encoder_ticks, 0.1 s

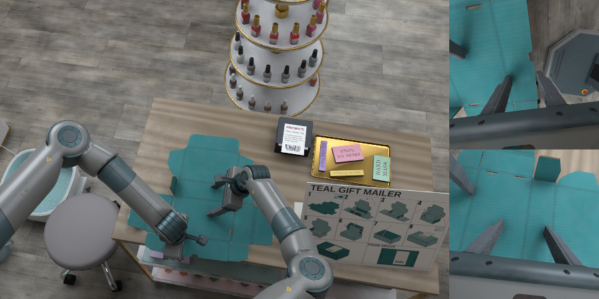R joints 71 32 -94 78 -73 60 -70, 633 -99 19, -14 48 -86, 96 28 0, 90. L joints 83 3 -115 105 -107 70 33, 451 -72 14, 5 1 -100, -96 -27 -5, 56. Torso joints 755. Base. Camera 192 -352 1339, 42 20 -88, 40 -92 -1
2861,2413,977,2931,1215,2727,1249,90,2995,2081,742,3245,833,2839,2428,56,755,0,0,2048

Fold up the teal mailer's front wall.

2847,2406,969,2922,1205,2713,1246,90,2996,2087,744,3231,840,2834,2406,56,754,0,0,2048
